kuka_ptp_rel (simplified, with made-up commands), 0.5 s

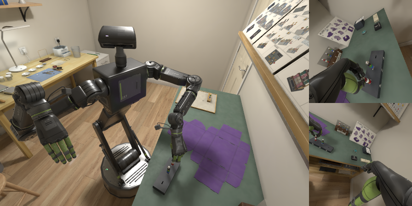R joints -26 68 82 129 93 -110 18, 256 -441 342, 0 0 -100, 100 0 0, 96, tips 15 -12 123, 21 106 124, 4 106 125, -13 107 122, -28 104 102. L joints 88 21 -105 99 53 -51 60, 499 -28 98, 0 1 -100, -83 56 0, 5, tips 15 -38 123, 24 -59 125, 6 -56 124, -10 -42 56, -22 -41 51. Torso joints 450. Base. Camera 724 -485 835, -53 60 -60, 72 69 6

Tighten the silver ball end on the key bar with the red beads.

R: PTP_REL {A1 0.12, A2 0.47, A3 0.20, A4 -0.25, A5 0.28, A6 -0.21, A7 0.24}
L: PTP_REL {A1 0.09, A2 0.78, A3 0.62, A4 -11.06, A5 40.92, A6 10.38, A7 -66.19}
L: GRIP(0.0)
SET_torso({t1 -2.6})
